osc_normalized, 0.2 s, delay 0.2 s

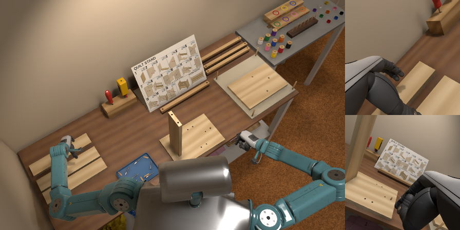R 461 -158 1010, 6 38 -92, 77 57 28, 0, tips 21 44 80, 17 48 124, 6 44 74. L 326 661 912, 5 -9 -100, -84 -55 1, 83, tips 15 2 125, 21 -96 125, 4 -96 126. Base. Camera -237 -4 2397, 50 12 -86, 19 -98 -2

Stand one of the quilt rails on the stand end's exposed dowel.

[0.000, 0.000, 0.000, 0.000, 0.000, 0.000, 1.00, 0.000, 0.000, 0.000, 0.000, 0.000, 0.000, 0.000, 0.000, 0.000, -0.025, 0.174, -0.050, 0.045, 0.031, 0.102, -0.75, 0.000, 0.000, 0.000, 0.000, 0.000, 0.000, 0.000, 0.000, 0.000, 0.000, 0.000, 0.000]
